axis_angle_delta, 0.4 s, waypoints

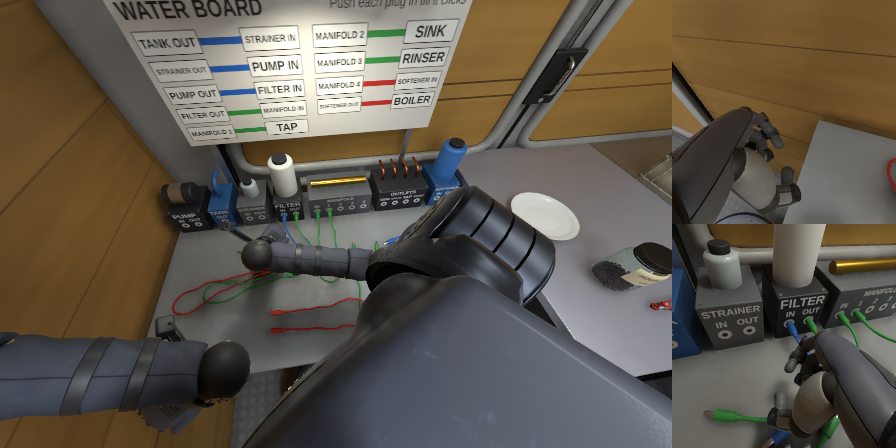R 523 -193 71, 47 14 -87, 22 -97 -4, 14, tips 17 26 106, 17 67 108, 6 44 74, -10 40 66, -22 39 60. L 340 140 162, 50 0 -87, 0 -100 0, 14, tips 18 -26 106, 17 -67 107, 6 -44 75, -10 -40 66, -21 -39 60. Base. Head -49 54. Camera 98 -55 702, 38 -44 -81, -76 -65 0

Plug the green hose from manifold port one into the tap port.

right position: 2.3 4.6 -0.3; rotation: -0.17 -0.06 0.98 12.0; gripper: 1.4; thumb: 0.0 0.0 0.0; index: 0.0 0.0 0.0; middle: 0.0 0.0 -0.1; ring: 0.0 0.0 0.0; little: 0.0 0.0 0.0
left position: 0.0 0.0 0.0; thumb: 0.0 0.0 0.0; index: 0.0 0.0 0.0; middle: 0.0 0.0 0.0; ring: 0.0 0.0 0.0; little: 0.0 0.0 0.0
base: 0.0 0.0 0.0
